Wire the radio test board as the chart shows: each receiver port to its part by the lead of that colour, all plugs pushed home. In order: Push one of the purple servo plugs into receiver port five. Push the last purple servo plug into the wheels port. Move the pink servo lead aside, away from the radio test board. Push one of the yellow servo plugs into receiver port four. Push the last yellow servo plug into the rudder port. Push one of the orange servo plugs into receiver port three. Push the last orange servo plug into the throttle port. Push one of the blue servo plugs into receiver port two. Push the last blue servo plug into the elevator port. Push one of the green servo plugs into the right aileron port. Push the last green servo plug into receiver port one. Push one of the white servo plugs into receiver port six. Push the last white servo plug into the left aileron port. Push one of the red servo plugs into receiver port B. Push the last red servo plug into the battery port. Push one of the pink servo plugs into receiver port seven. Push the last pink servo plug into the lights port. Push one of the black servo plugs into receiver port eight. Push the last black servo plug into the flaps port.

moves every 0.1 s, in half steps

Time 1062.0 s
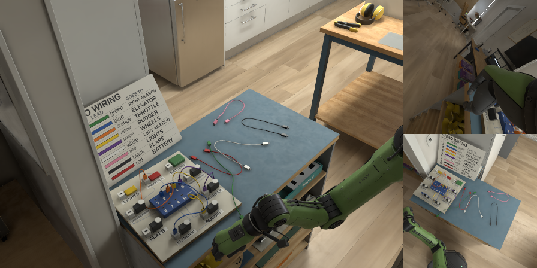C541 R507747393479596515410486460009t515530624i516563625m507544574r490540566e590744428

R511500535478518523500
R513502534476516523500
R513502536476514523500
R514502538474510523500
R514502540472508524500
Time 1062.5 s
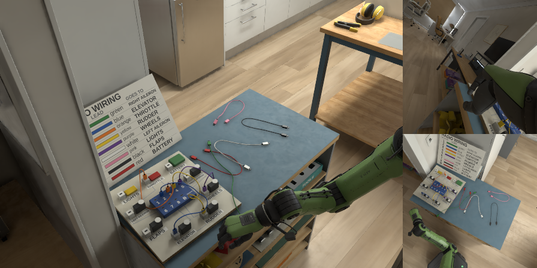C541 R509747402460592499411461478009t515530624i516563625m507544574r490540566e601749447

R514502542472504522500
R515502544474498521500
R513502546473492519500
R513502546474488515500
R511500547477482509500
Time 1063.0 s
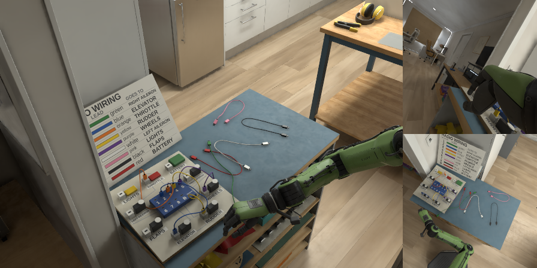C541 R513747413445579474421441487009t515530624i516563625m507544574r490540566e611741476

R511500545482478503500
R509502545485474497500
R508500543486472491500
R506500542489470484500
R504498540492472479500
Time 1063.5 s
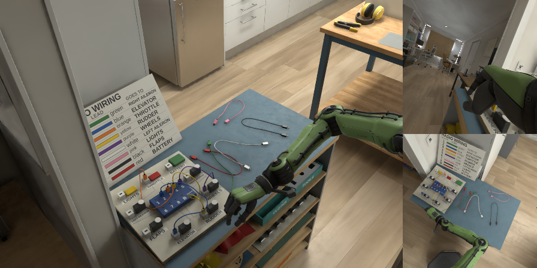C541 R516747424459578453421444475009t515530624i516563625m507544574r490540566e607712501

R503498538493474475500
R503498536494478471500
R505498536496482468500
R503498534495486466500
R503498534497488464500
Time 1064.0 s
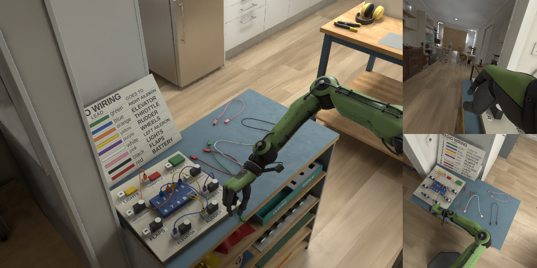C541 R517747432487582444415462464009t515530624i516563625m507544574r490540566e597685505

R503500534497490464500
R505498536499494464500
R505500538499496464500
R505500538501496463500
R506500540502496467500
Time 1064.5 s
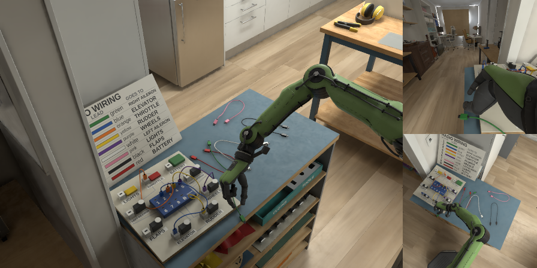C541 R520746442519580443409493459009t515530624i516563625m507544574r490540566e589670501

R505498538501496473500
R505500526501498484500
hold
hold
hold
R500504500
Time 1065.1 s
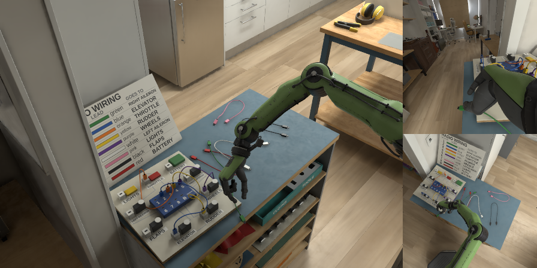C541 R521746447528578444409502458009t515530624i516563625m507544574r490540566e586667498

R500516500e500518500
R500534500e500534500
R498544500e500544498
R498538498e500540498
R500524498e500526500
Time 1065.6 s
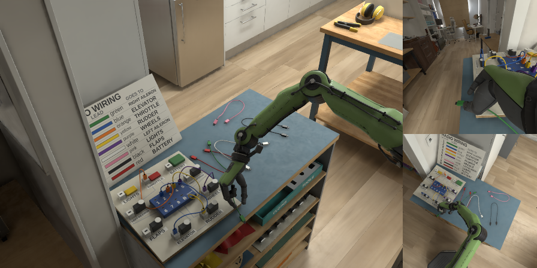C541 R521754447528578444409502458009t515530624i516563625m507544574r490540566e586675498

Re500510500
hold
R500500500
hold
hold
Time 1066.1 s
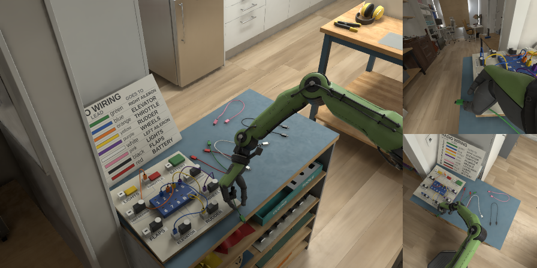C541 R521755447528578444409502458009t515530624i516563625m507544574r490540566e586676498

R506508489498502502500
R510516480499504504500
R512520477499508504500
R509522482501508504500
R506522487503508506500
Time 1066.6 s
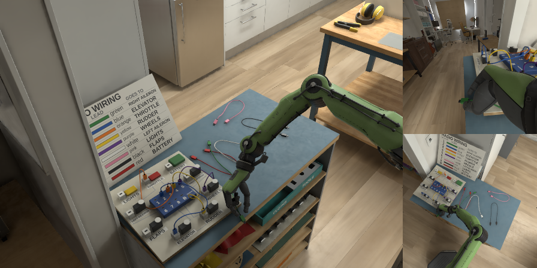C541 R523760443522579443407499463009t515530624i516563625m507544574r490540566e588679500

R502520491505506505500
R503516493505506503500
R501512496503506504500
R502506498
Rr501500501
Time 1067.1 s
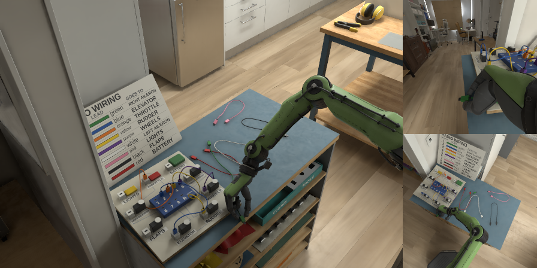C541 R523763441517581444406497467009t515530624i516563625m507544574r489540566e589681501

hold
hold
R502504502500500498500t500504500i500497500
hold
Rt500504500i500497500
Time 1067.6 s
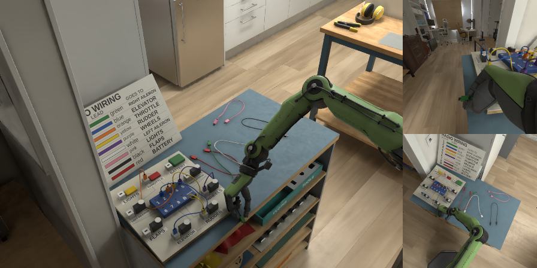C541 R523763441517581444406497467006t516531624i516561625m507544574r490540566e589681501

Rt499505500i500496500
hold
Rt499505500i500496501
Rt499504499i500498500
Rt499510498i501493498m500499499r500500499
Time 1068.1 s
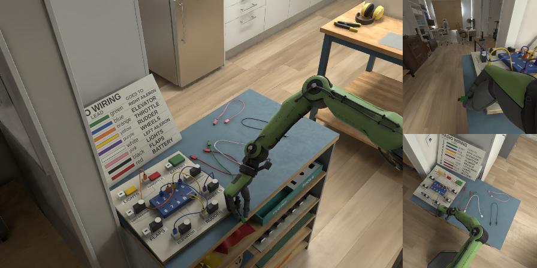C541 R523762441517581444406497467004t516533625i516558626m507544574r490540566e589681501

Rt500515496i502488496m500500497r500500497
Rt500516496i502487496
Rm500500497r500500497
Rm500500497r500500497
R502502502t499515495m500500497r500500497
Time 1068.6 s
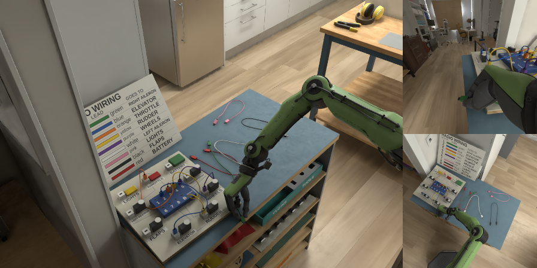C541 R523763441517581444406497467001t517534626i516557626m507544569r490540562e589681501

R502496502497498496500m500500497r500500497
R500488502495494495500
R498480500493492495500t500512496i502488496m500500497r500501497
R496472501493492495500t500508497i501492497m500500497
R498468498493490495500t500507498i501493498m500500498r500501499
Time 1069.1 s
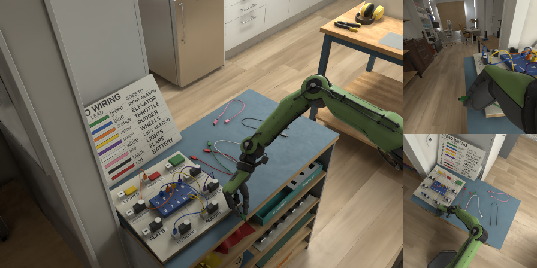C541 R523758442523578441408499462002t516535625i516558626m507544565r490541558e588680500

R500472500495492495500m500500501
Rt501508498r500500501
Rr500500501
R500500500
hold
hold
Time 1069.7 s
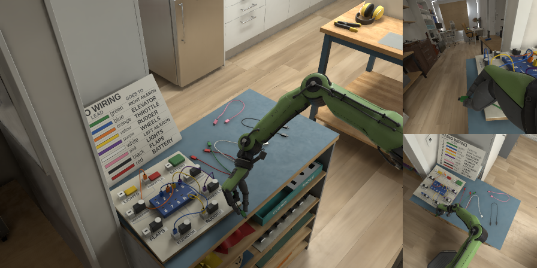C541 R523755442526576441409500460002t516535625i516559626m507544566r490541559e588678500

R494472503496490501500t501510497i502490497m500500501r500500501
R487440509494480503500t501512497i502488496m500500499r500501499
R482414512493472507500m500500498r500501498
R482406514496468513500i502488496m500500497
R477406519500470520500t501514495i502486495m500501498r500501498
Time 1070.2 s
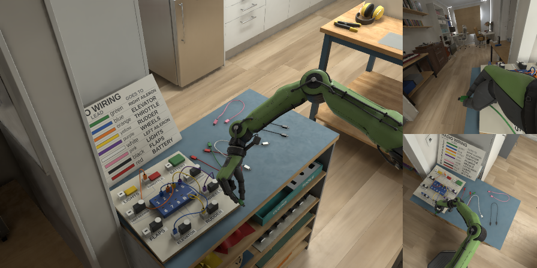C541 R520743443532575442415495447001t516535625i516558626m507544565r490542558e585672497

R472412524503474526500t502516494i503484494m500501498
R464428534508482531500t502518493i503482493
R455446541510490533500t502520493i504480492
R450466546513498534500t501514496i502486495r500500499
R450482548515502534500t500511497i500488496
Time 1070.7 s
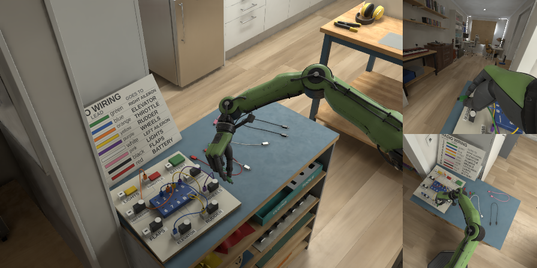C541 R509724453518587453430478432001t516536625i519558626m507545563r490543556e584666494

R450490548519506533500t501511497
R452498546521506533500i501488496
R453500544521508533500
R455500541521508533500
R455500541523508532500
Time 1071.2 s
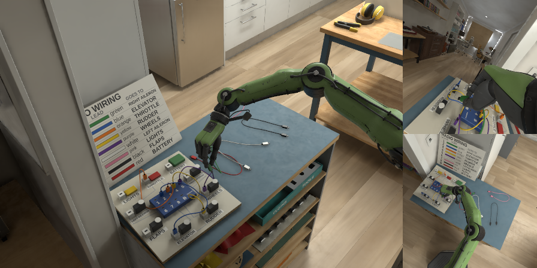C541 R497723465492594467433470432002t517535625i516558626m507545563r490543555e584665494

R455502539522508530500
R454500537524508528500
R456502535526510528500
R458504535528510527500
R463508532527512525500t501513496i502487496
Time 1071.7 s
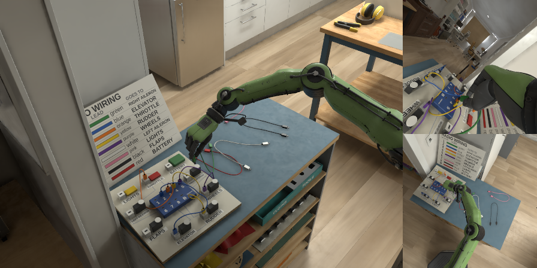C541 R484723477463593492436469430002t517535625i516558626m507545563r490543555e584665494

R468524527529512521500t501515495i502485495
R475538519532512518500t501513496i502487496
R483554507533512514500
R493564497533514510500i502487495
R498562492534516508500t501515495i503485494
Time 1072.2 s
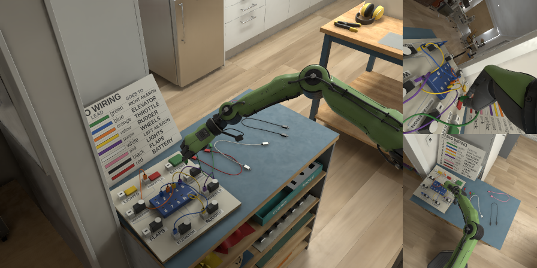C541 R478734482451585521432479429002t517535625i516558626m507545563r490543555e582666493

R500552492532516508500t501517494i503483493
R501530494t501519493i503481492
R502512498507504503500t501517494i503483494
Rt501515495i503486495
Rt500512496i502489496
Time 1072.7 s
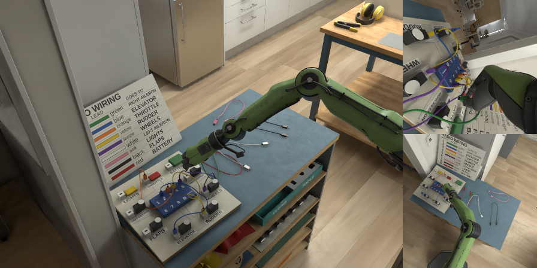C541 R478741482451579537428487432001t517535625i517558626m507545563r490543555e579666490

Rt500511497i501488496
hold
hold
R500498500
hold
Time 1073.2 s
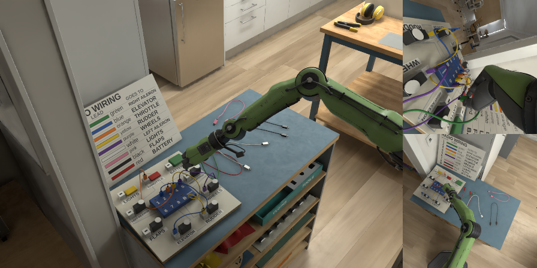C541 R478741482451579537428486432002t517535625i516558626m507545563r490543555e579666490

hold
hold
R500504500
R502516500e498512498
R500528500e498524498
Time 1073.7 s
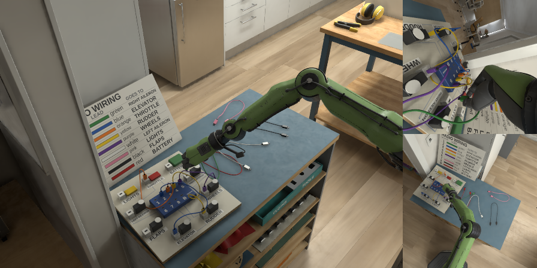C541 R478741482451579537428487432002t517535625i516558626m507545563r490543555e579667490

R500530500e500528498
R498518500e500520498
R500504498
hold
hold
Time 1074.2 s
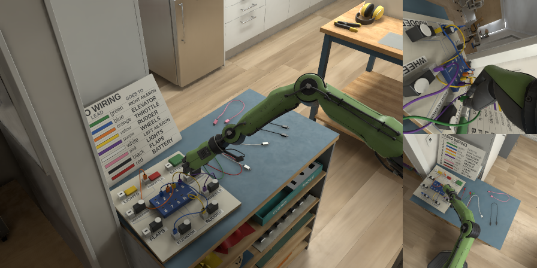C541 R478746482451579537428487432002t517535625i516558626m507545563r490543555e579671490

hold
hold
hold
hold
hold
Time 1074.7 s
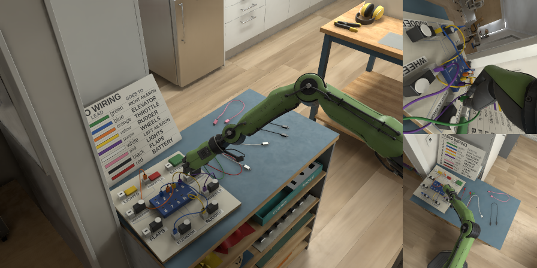C541 R478746482451579537428487432002t517535625i516558626m507545563r490543555e579671490

hold
hold
hold
hold
hold
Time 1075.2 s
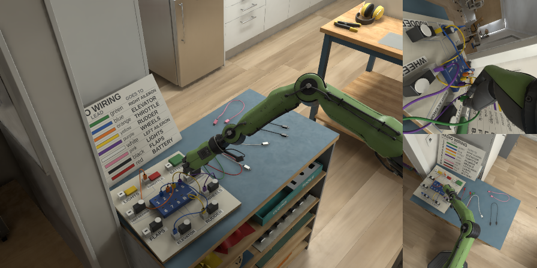C541 R478746482451579537428487432002t517535625i516558626m507545563r490543555e579671490

R500500500
hold
hold
hold
hold
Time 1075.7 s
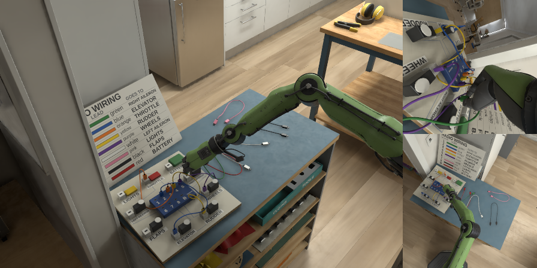C541 R478746482451579537428487432002t517535625i516558626m507545563r490543555e579671490

R502500502502498502500
R505502505505498503500
R503506504506500501500
R500506500
R500504498
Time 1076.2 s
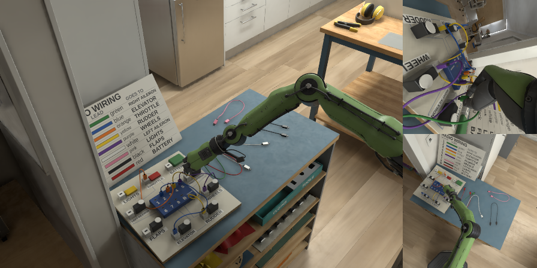C541 R479747482450577540428488432002t517535625i516558626m507545563r490543555e579671490

hold
hold
hold
R500502498502500498500t499513496
R498504498
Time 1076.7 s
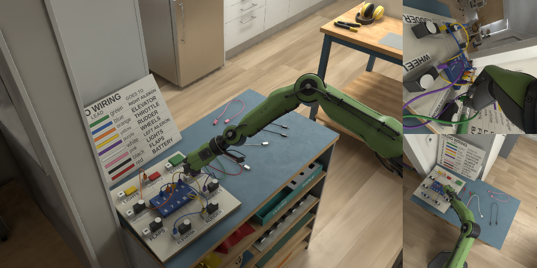C541 R479747482450577540428489432002t517535625i516558626m507545563r490543555e579671490

R498504498502500498500
R498504500502500498500
R498502500502500498500
R498502498502502498500
R496502499
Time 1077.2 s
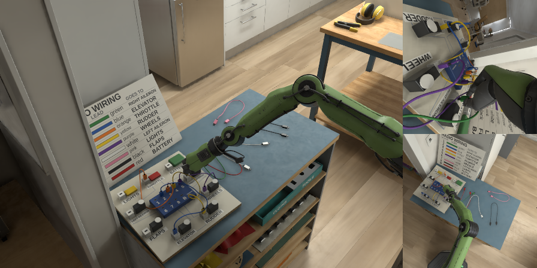C541 R478748482452578541427491432002t516535625i516558626m507545563r490543555e577670487

R496502499502500498500
R498502498502500498500
R498502498
R500504500502500500500
R500504500502500500500
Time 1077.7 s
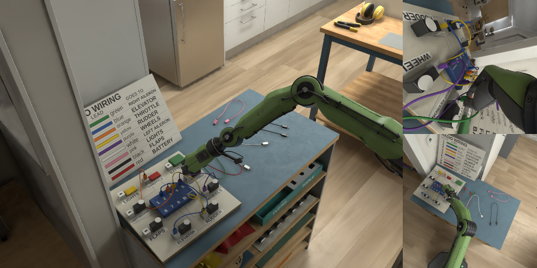C541 R477749482454578542427493432002t515535625i516558626m507545563r490543555e576670486

R500504500
hold
Rt501514495i502486495
Rt502517494i503484494
Rt502521492i504480492r500500501
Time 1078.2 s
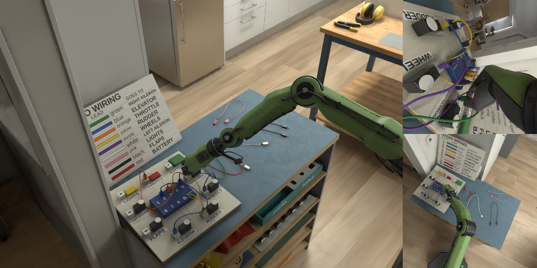C541 R477749482454578543427494432001t515536625i516558626m507545563r490543555e575669485

R500506500500500498500t503529488i505472487
R500510502502502498500t504532485i505468483
R502512502502502498500t504532485
R502514502502502498500
R502518502501502496500r500500499
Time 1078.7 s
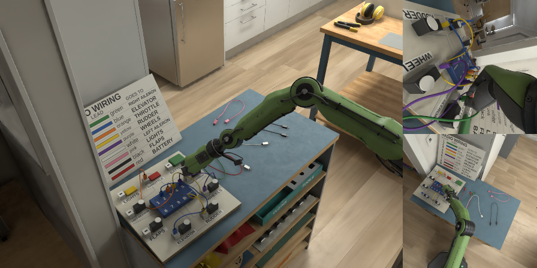C541 R477750482455578544426495433000t513537624i516558626m507545563r490543556e574669484

R503520504
hold
hold
hold
R505514505
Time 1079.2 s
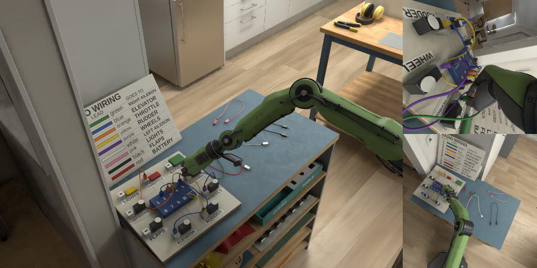C541 R477750482456578545425496433000t511539623i516560626m507545563r490543555e573669483

R505512505
hold
R505510505500500498500
R505510507
R505508507500500500500
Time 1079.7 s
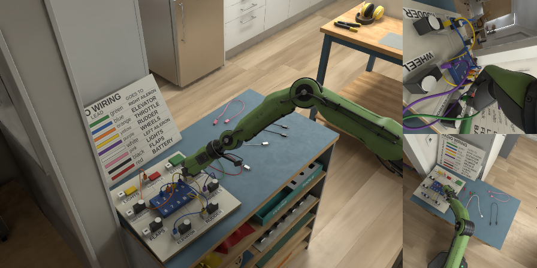C541 R478750482455577545426495433000t511540623i516560626m507545563r490543555e574670484

hold
R503510506500500498500
hold
hold
R503510504
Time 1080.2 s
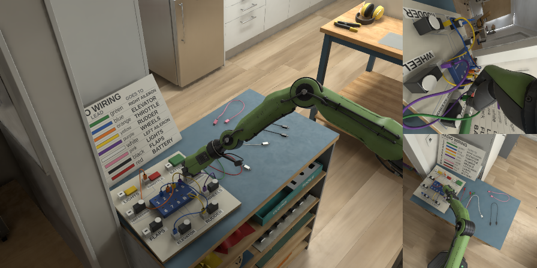C541 R478750482455577545426495433000t511540623i516560626m507545563r490543555e574670484

R500508502
R500508500
R498508498
hold
hold
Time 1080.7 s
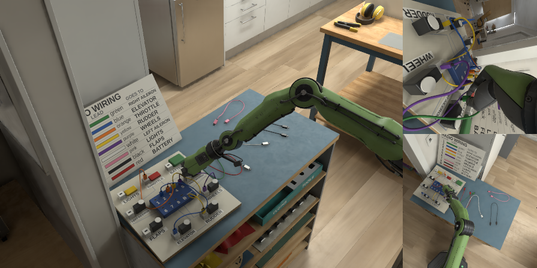C541 R477750482455577545425496434000t511540623i516560626m507545563r490543555e574669483

hold
R502502502t507525489i505470486
R502498502498498500500t507521491i505473488
R500494502t507519493i504475490
R500492500498498502500t506518494i504477491
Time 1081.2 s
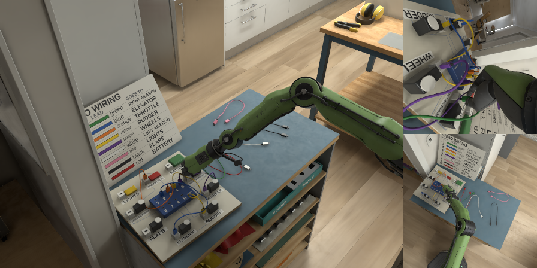C541 R477750482455578544426495433000t512538624i515559626m507545563r490543555e574669484

R500492498t505515495i503481493
Rt504510497i502487496
Rt504509498i502490497
Rm500500501r500500501
hold
